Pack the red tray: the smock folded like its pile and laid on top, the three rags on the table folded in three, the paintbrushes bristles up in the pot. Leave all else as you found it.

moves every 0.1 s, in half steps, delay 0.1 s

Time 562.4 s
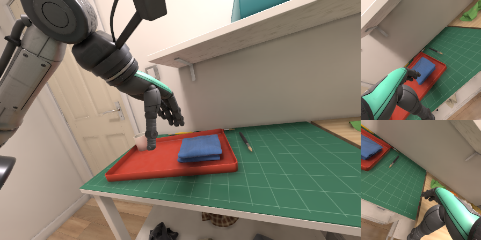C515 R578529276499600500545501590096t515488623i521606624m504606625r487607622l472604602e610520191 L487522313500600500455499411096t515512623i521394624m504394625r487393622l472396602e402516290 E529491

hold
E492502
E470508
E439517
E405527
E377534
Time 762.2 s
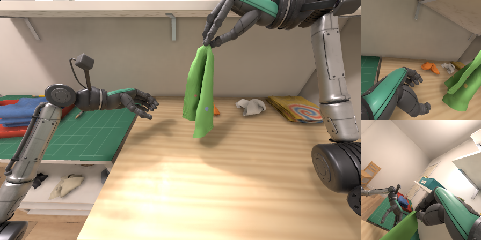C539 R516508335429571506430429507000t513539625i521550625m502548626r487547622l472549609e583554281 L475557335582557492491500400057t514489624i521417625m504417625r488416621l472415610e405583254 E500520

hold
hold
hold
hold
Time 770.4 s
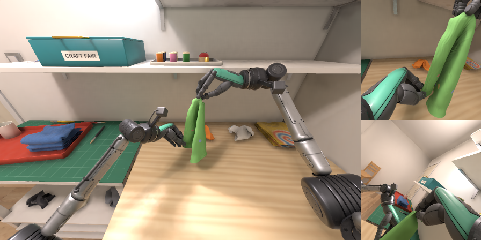C531 R516536348429570506430429507000t513539625i521550625m502548626r487547622l472549609e583568282 L503584344571571496495500400000t514460625i520450625m503451626r488453622l473451609e420592264 E500520

Lt505468484
hold
hold
hold
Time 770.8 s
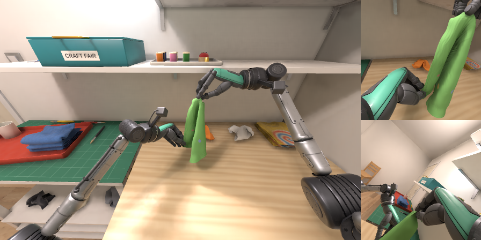C531 R516536348429570506430429507000t514539625i521550625m502548626r487547622l472549609e583568282 L503584344571571496495500400000t515459624i522450626m502453626r488454622l473451609e420592264 E500520

R504504494500512496500 L488490497506500508500
R507508488498524492500 L478482493513500515500
R511508483497528490500 L473478489515500519500
R511508483497528490500 L475478489513500519500
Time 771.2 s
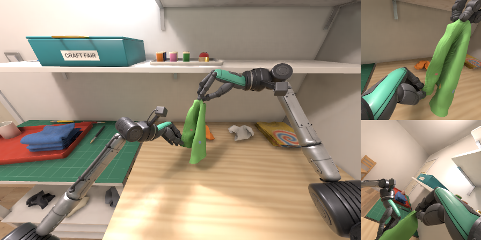C531 R518538347434574515428433517000t514539625i521550626m502548626r487547622l472549609e588571278 L499581343564577501495506400000t515458624i522450626m502453626r488454622l473451609e417591265 E500520

R509508486496528492500 L476478491513500519500
R507510486496528492500 L476480493513500519500
R507512486497528490500 L474480493515500519500
R507512486497530490500 L476476491515500519500
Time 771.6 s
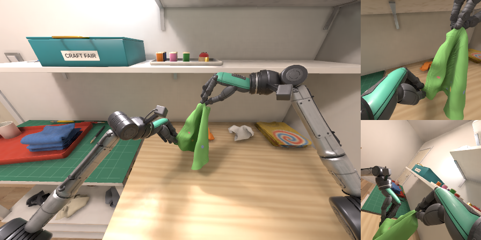C531 R520540344442578525429437532000t514539625i521550626m502548626r487547622l472549609e594572273 L494578341553584507494513401000t515458624i522450626m502453626r488454622l473451609e414588266 E500520

R507514486495530490500 L476474491513498519500
R507514486495528490500 L478474491513498519500
R507518486497528490500 L478472493513500519500
R507518488497530490500 L478472491513500519500
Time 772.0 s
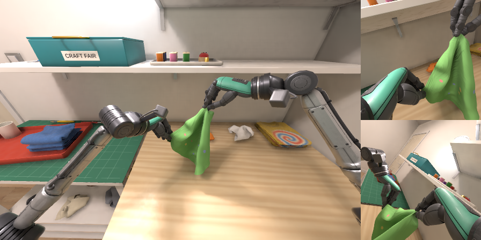C531 R523544342457583535433444550000t514539625i521550626m502548626r487547622l472549609e602572267 L488572339539590517492522403000t515458624i522449626m502453625r488454622l473451609e410583267 E500520

R505518486495530490500 L478472491515500519500
R505518486495528490500 L478472491515500519500
R503518486495528490500 L480472493513500519500
R501518488495528490500 L482472493513500519500
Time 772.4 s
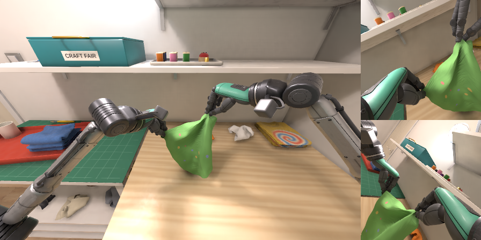C531 R524547340469586540441450563000t514539625i521551626m502548626r487547622l472549609e605571265 L483567338527593525488529405000t515458624i522449626m502453625r488454622l473451609e407580269 E500520

R499518488495530490500 L484472491513500519500
R497520488495530490500 L486472491513500519500
R495518488497528490500 L486472493515500519500
R495516488497528490500 L486474491515500519500
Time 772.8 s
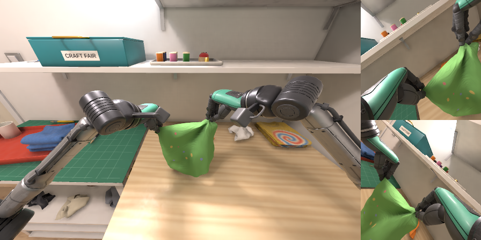C531 R525552337486589543454456577000t515540625i521551626m502548626r487547622l472549609e604570266 L479560337512593535483537409000t515458624i522449626m502453625r488454622l473451609e405575271 E500520

R497518488495528490500 L486474491513498519500
R497518490495528490500 L488474493513498517500
R500510494498518492500 L492484496
L496494498502500504500
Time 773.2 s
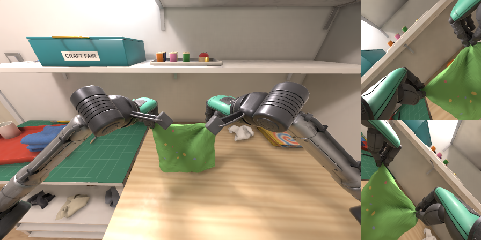C531 R525555335500590543466460585000t515540625i522551626m502548626r487547622l472549609e600570270 L476556335500591542479541411000t515458624i522449626m502453625r488454622l473451609e404571273 E500520

hold
hold
Li497520491
hold
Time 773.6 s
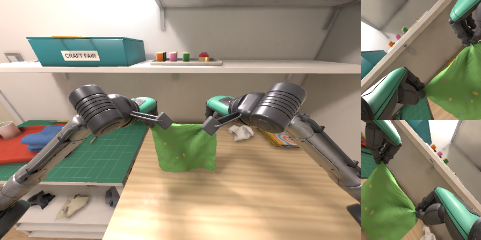C531 R525555335500590543466460585000t515540625i522552626m502548626r487547622l472549609e600570270 L476556335500591542479541411000t515458624i522449626m502453625r488454622l473451609e404571273 E500520

hold
hold
hold
hold
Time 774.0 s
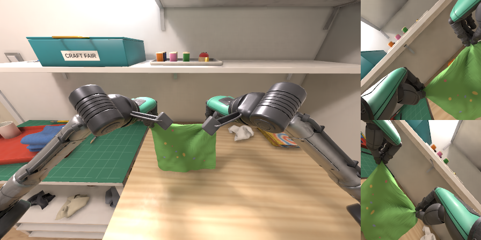C531 R525555335500590543466460585000t515540625i522552626m502548626r487547622l472549609e600570270 L476556335500591542479541411000t515458624i522450626m502453625r488454622l473451609e404571273 E500520

hold
hold
hold
hold
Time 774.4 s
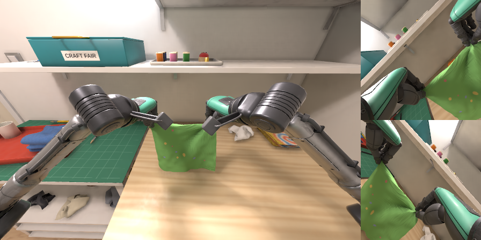C531 R525555335500590543466460585000t515540625i522552626m502548626r487547622l472549609e600570270 L476556335500591542479541411000t515458624i522450626m502453625r488454622l473451609e404571273 E500520

hold
hold
hold
hold
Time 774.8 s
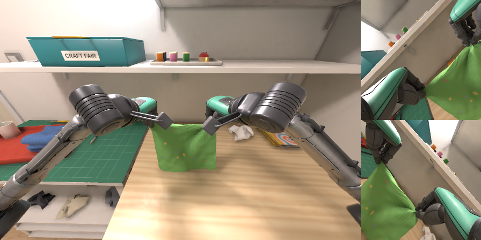C531 R525555335500590543466460585000t515540625i522552626m502548626r487547622l472549609e600570270 L476556335500591542479541411000t515458624i522450626m502453625r488454622l473451609e404571273 E500520

hold
hold
R499492484496500500500 L497492484498502500500
R500486468494500500500 L496484468494502500500
R500480460492500500500 L494480460492500500500
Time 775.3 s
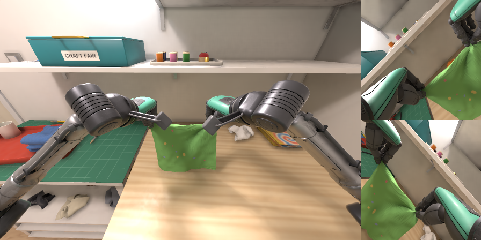C531 R525554332500591540466462586000t515540625i522552626m502548626r487547622l472549609e600569271 L476554332500591541478540411000t515458624i522450626m502453625r488454622l473451609e404570273 E500520

R502480460492500500500 L496482462490500501500
R502482462492500500500 L496482462490500501500
R502484464492500500500 L494482462492500500500e503482510
R500482464490502501500 L494480462492500500500e495472510
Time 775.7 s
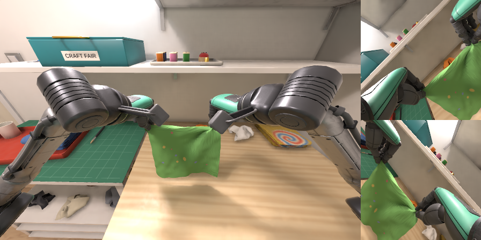C531 R526551325500593536466466588000t515540625i522552626m502548626r487547622l472549609e599567272 L476551325501594535479535409000t515458624i522449626m502453625r488454622l473451609e405569275 E500520

R500482464490500499500 L494482466492500500500e488466509
R501488476494500498500 L495488478e492474504
hold
L498498500498500500500
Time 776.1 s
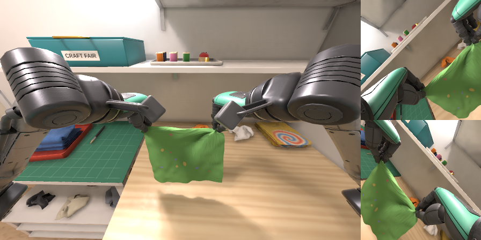C531 R526548319500595532466470589000t515540625i522552626m502548626r487547622l472549609e598565274 L475548319500595532479531407000t515458624i522449626m502453625r488454622l473451609e404563276 E500520

hold
L498500500
hold
hold
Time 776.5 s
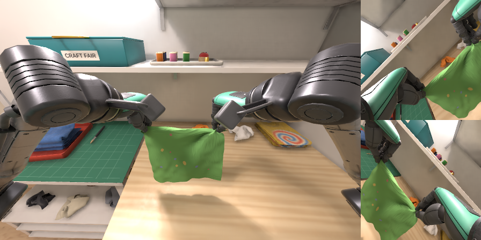C531 R526548319500595531466470589000t515540625i522552626m502548626r487547622l472549609e598565274 L475548319500595531479531407000t515458624i522449626m502453625r488454622l473451609e404563277 E500520

E500506
E500526
E500550
E500564
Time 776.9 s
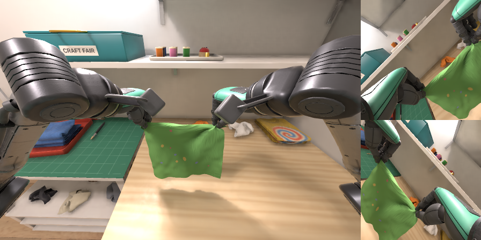C534 R526547319500595531466471589000t515540625i522552626m502548626r487547622l472549609e598564275 L475547319500595531479530407000t515458624i522449626m502453625r488454622l473451609e404562277 E500523

E500556
hold
hold
hold
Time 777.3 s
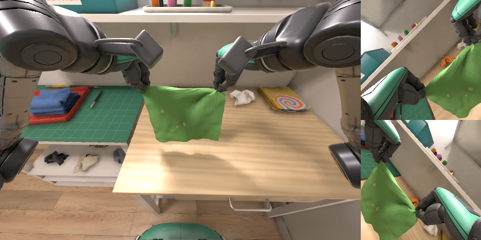C547 R526542321500595531466471589000t515540625i522552626m502548626r487547622l472549609e598559277 L475542321500595531479530407000t515458624i522449626m502453625r488454622l473451609e404557279 E500536

hold
hold
hold
hold
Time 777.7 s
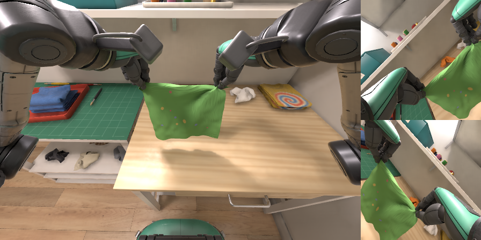C547 R526542321500595531465471589000t515540625i522552626m502548626r487547622l472549609e598559277 L475542321500595531479530407000t515458624i522449626m502453625r488454622l473451609e404557279 E500536

hold
hold
hold
hold
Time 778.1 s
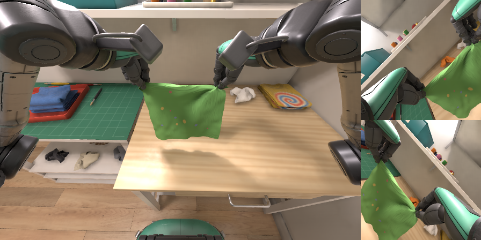C547 R526542321500595531465471589000t515540625i522552626m502548626r487547622l472549609e598559277 L475542321500595531479530407000t515458624i522449626m502453625r488454622l473451609e404557279 E500536

hold
hold
hold
hold
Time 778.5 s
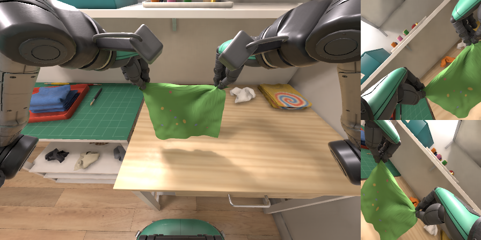C547 R526542321500595531465471589000t515540625i522552626m502548626r487547622l472549609e598559277 L475542321500595531479530407000t515458624i522449626m502453625r488454622l473451609e404557279 E500536

hold
hold
hold
R505502528508500500500 L499502528508500500500
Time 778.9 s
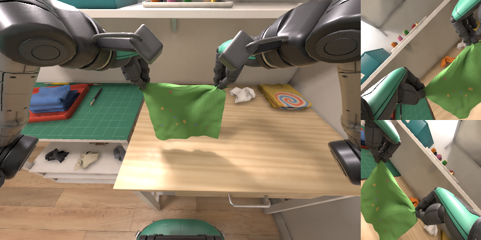C547 R526542321500595531465471589000t515540625i522552626m502548626r487547622l472549609e598559277 L475542321500595531479530407000t515458624i522449626m502453625r488454622l473451609e404557279 E500536

R507504554514500499500 L501504556514500499500
R507506568516502499500 L501506568518500499500
R506504570518502499500e507504490 L501504568518500499500
R505504568520500497500 L501506568518500499500
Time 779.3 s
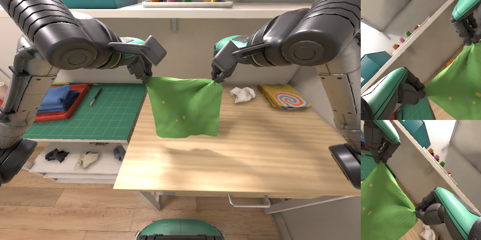C547 R526542332500592540466463586000t515540625i522552626m502548626r487547622l472549609e598560276 L475543332500592540479539410000t515458624i522449626m502453625r488454622l473451609e403558278 E500536

R507504566520500497500 L501504568520500499500
R507506568520500499500 L501506568520500499500
R508506570520500499500 L501506568520500499500
R507508568520500499500 L501508568520500499500
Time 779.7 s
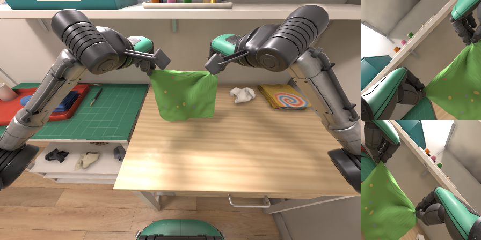C547 R526543347500586552466451580000t515540625i522552626m502548626r487547622l472549609e599562275 L475544347500586551478550416000t515458624i522450626m502453625r488454622l473451609e403561277 E500536

R507508566518502499500 L501508566520500499500
R505508564516502499500 L501508564516500499500e504506500
R505510562514500497500 L501510562514500499500e506504502
R507512560512500497500 L501512560512500499500e508506504
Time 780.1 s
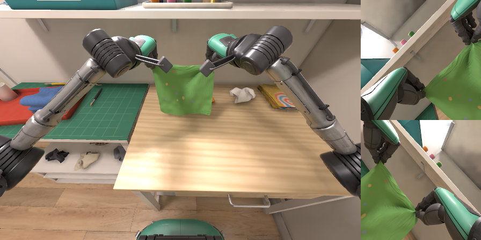C547 R526545362500579562466442574000t515540625i522552626m502548626r487547622l472549609e596565275 L475545362500579562478560423000t515458624i522450626m502453625r488454622l473451609e404563277 E500536

R507514556510500499500 L501516556510500499500
R504516548510500499500 L500518548508500500500
R506518536 L498520536506500500500
R505524516502502500500 L497524514502498500500
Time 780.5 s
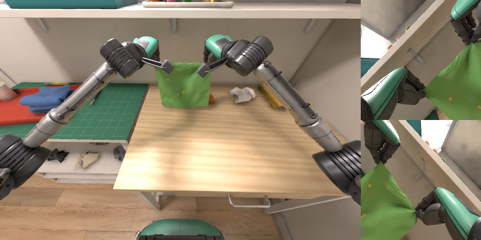C547 R526548371500575566465438570000t515540625i522552626m502548626r487547622l472549609e594566276 L475548371500576565478564426000t515458624i522450626m502453625r488454622l473451609e406564278 E500536

R502528498496502500500 L498528496498498500500
R501532482494500500500 L497532482494500500500
R501534474492500500500 L495534474492500500500
R500538468490500499500e517506479 L494536468490500501500
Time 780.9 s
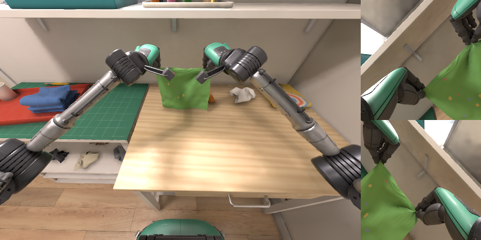C547 R526554370500577564466440572000t515540625i522552626m502548626r487547622l472549609e594568274 L475554370500577564479562425000t515458624i522450626m502453625r488454622l473451609e406566276 E500536

R502538466490500499500e517504479 L496538464490500501500
R500538462488500501500e515508479 L494540462488500501500
R500540462488502501500e513510479 L494540462488500501500
R500540462488502501500 L496538462488500501500
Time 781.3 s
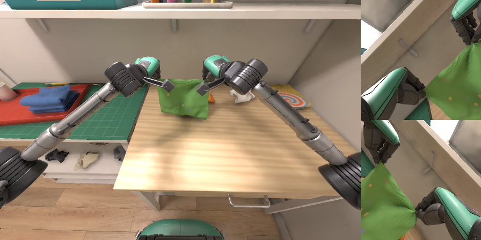C547 R526563361500582557466446577000t515540625i522552626m502548626r487547622l472549609e598570270 L475563361501582557479556420000t515458624i522450626m502453625r488454622l473451609e403569272 E500536

R502540462488500499500 L496540460486500503500
R502540460486500499500 L494542460486500503500
R500540460486500501500 L496542460488500501500
R500542460486500501500 L496542460488500501500e483504483
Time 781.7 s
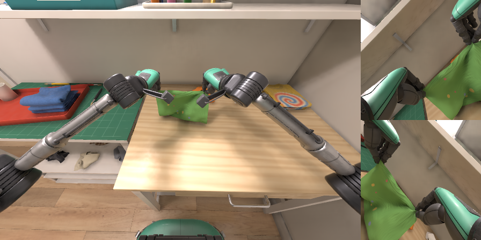C547 R526570354500586550466453581000t515540625i522552626m502548626r487547622l472549609e600572266 L475570354500586550479549415000t515458624i522449626m502453625r488454622l473451609e401571269 E500536

R500542460488500499500 L494540460486500503500
R500540460488500499500 L494540460486500503500
R500540462486502499500 L496540460486500501500
R500540460486502501500 L496540460486500501500
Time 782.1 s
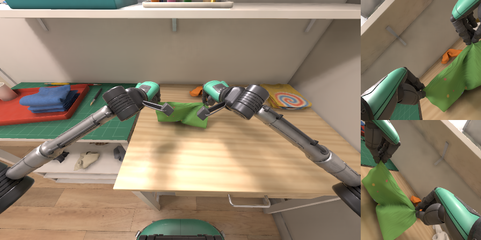C547 R526579344500591541466461585000t515540625i522552626m502548626r487547622l472549609e603574261 L475580344500591541479540411000t515458624i522449626m502453625r488454622l473451609e398572264 E500536

R500540460486500501500 L494540460486500501500
R502540460486500499500 L496540458486500503500
R502540460484500499500 L496540458484500503500
R500540460484500501500 L496540458484500501500
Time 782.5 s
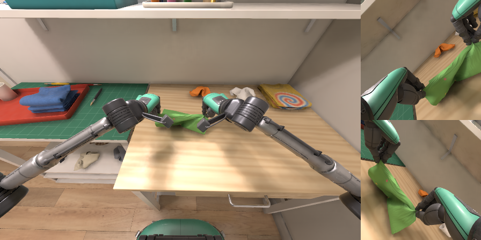C547 R526586336500594534466468588000t515541625i522552626m502548626r487547622l472549609e604575258 L475587336500594533479532408000t515457624i522449626m502453625r488454622l473451609e397574261 E500536

R500540460484500501500 L494538460484500501500
R500538460484500499500 L494540458484500501500
R500538458484500499500e509496486 L496538460484500503500
R500538460484500501500 L496540460484500503500
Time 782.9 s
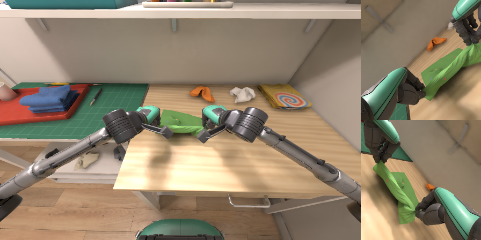C547 R526594327500597523465478591000t515541624i522552626m502548626r487547622l472549609e606576254 L475595327500597523479522405000t515457624i522449626m502453625r488454622l473451609e395575257 E500536

R502540460482502501500 L496538460484500501500
R500536462482500499500 L496536462482500501500e489498489
R500534466482500499500 L496532464480500501500
R500532468480500501500 L496532466480500501500
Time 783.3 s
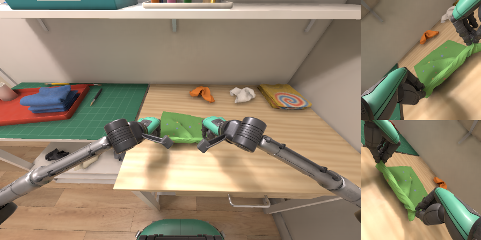C547 R526602319500599511466489593000t515541624i522552626m502548626r487547622l472549609e608576251 L475602319500599511479511403000t515457624i522449626m502453625r488454622l473451609e394576255 E500536

R500530470480500501500 L496530470482500503500
R501518480 L497518480488500503500
R502508492i497478490
R502502498498500498500
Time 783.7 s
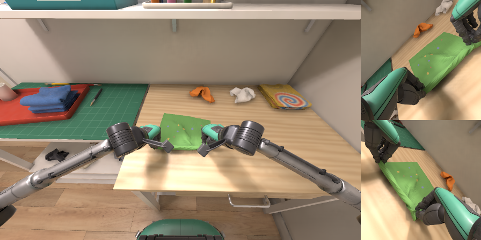C547 R526607313500600501466499594000t515541624i522552626m502549626r487547622l472549609e608576250 L475607313500600501479501402000t515457624i522449626m502453625r488454622l473451609e394576254 E500536

hold
hold
R502492502496508500500 L496488508494506500500
R502482502490514501500 L495474514490514499500
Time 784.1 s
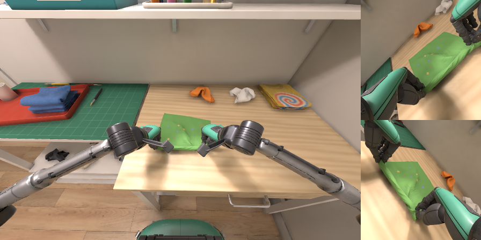C547 R526607313500600500466500594000t515541624i522552626m502548626r487547622l472549609e608576250 L475607313500600500479500402000t515457624i522449626m502453625r488454622l473451609e394576254 E500536

R502478504488516499500 L493470518488516499500
R502478504488514499500 L493472520488516501500
R504482508488512499500 L495476522488512501500
R505488510488510499500 L495478526488508501500
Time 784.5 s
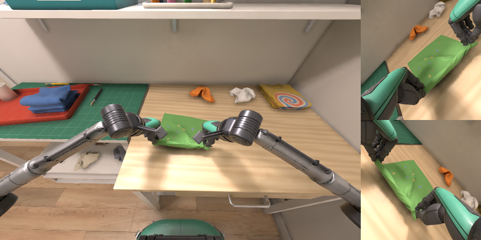C547 R526602314500600492476508597000t515541624i522553626m502549626r487547622l472549609e604578254 L474601317500600492468492406000t515457624i522449626m502453625r488454622l473451609e394574257 E500536

R507494514488506499500 L498486532488506501500
R507498518486502499500 L498490536488502501500
R507500520486500499500 L498494538488500501500
R507500520486500499500 L498496538488500501500
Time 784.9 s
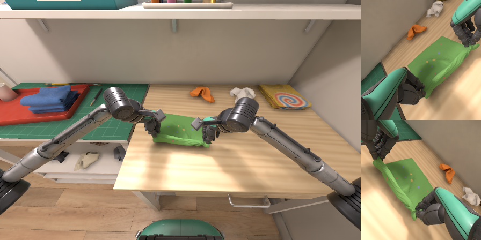C547 R526601317500598482479518596000t515541624i522553626m502549626r487547622l472549609e600578260 L474598323500598482465483408000t515456624i522449626m502453625r488454622l473451609e398572264 E500536

R507502520488500499500 L498500538488500503500
R509506518488500499500 L498504538488500503500
R509510518488500499500 L498510536488500501500
R509514516488500499500 L498514532490500501500
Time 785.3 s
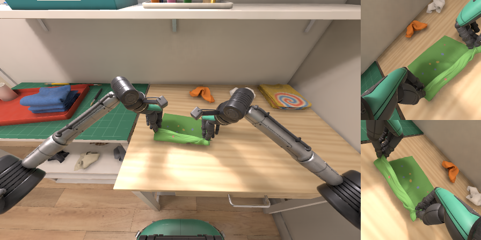C547 R526601320499596473479526594000t516542624i522553626m502549626r487547622l472549609e597578264 L475599330500596473465474410000t515456624i522449626m502453625r488454622l473451609e404572270 E500536

R509518516490500499500 L498520530490500501500
R507518516490500499500 L498522532490500503500
R507518516488500499500 L500524532490498503500
R509520516488500499500 L500524530490498501500
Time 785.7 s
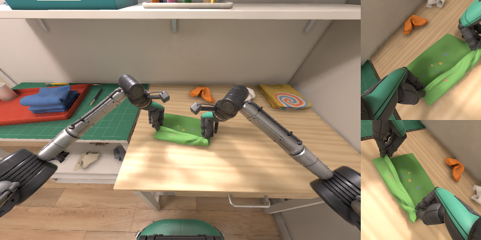C547 R526604323499594467479532592000t516542624i522553627m502549627r487547622l472549609e595578266 L475603335500594466465468412000t515456624i522448626m502453625r488454622l473451609e407572273 E500536

R509520516490500499500 L498524530490500501500
R507518514490500499500 L497522528492500500500
R506512508 L497516520
L495506510
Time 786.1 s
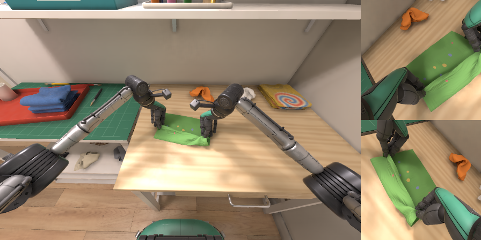C547 R526607326499592460479539590000t516542624i522554627m502549627r487547622l472549609e592578268 L476608340500591460465462414000t515456623i522448626m502453625r488454622l473451609e413572277 E500536

R506502498 L492500504500500502500
hold
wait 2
R506504498t503530485 L494502502500498500500t504473486r500499500
R504504500t502524489i497482492m503492495r500502500l500502501 Lt503479490i498516493m502506496r500498500l500499500
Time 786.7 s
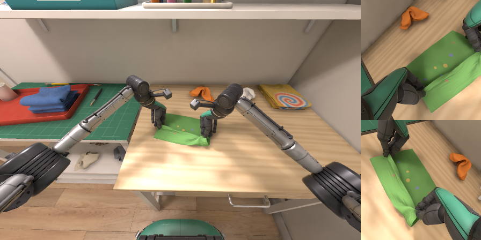C547 R526607326499592460479539590000t516542624i522554627m502549627r487547622l472549609e592578268 L476608341500591459465462414000t515456623i522448626m502453625r488454622l473451609e413572277 E500536

Rt500506497i498495497m502503498r500507500l500507501 L496500502t501496497i499503498m502496499r500492500l501495500
R502504500t499500500i498497498r500506500l499505500 L496500504t501502501i501500500m502495501r499493501l500495500
Rt498492500i496503498m501509499r500509500l500508500 L498502502t501509501i502495499m501490500r500491500l500493500
R500504500t498494501i498499498m501504499r500504500l501504500 Lt498507502i500500498m501492501r500497500
